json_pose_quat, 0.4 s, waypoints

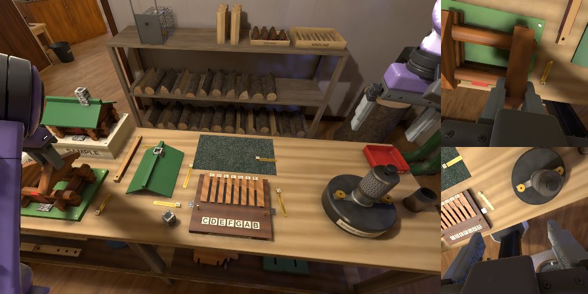R 481 -300 1209, 0 0 -100, -22 -97 0, 94. L 456 537 1021, 0 0 -100, 0 -100 0, 27. Base. Camera 130 8 1488, 68 7 -73, 10 -100 0
{"right": {"position": [0.481, -0.300, 1.209], "rotation": [0.001, -0.994, 0.112, 0.001], "gripper": 0.094}, "left": {"position": [0.456, 0.537, 1.021], "rotation": [0.002, 1.000, -0.001, -0.001], "gripper": 0.027}, "base": [0.000, 0.000, 0.000]}

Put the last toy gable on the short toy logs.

{"right": {"rotation": [-0.002, -0.994, 0.108, 0.002]}, "left": {"position": [0.456, 0.540, 0.992], "rotation": [0.056, 0.998, -0.001, -0.001], "gripper": 0.018}, "base": [0.000, 0.000, 0.001]}
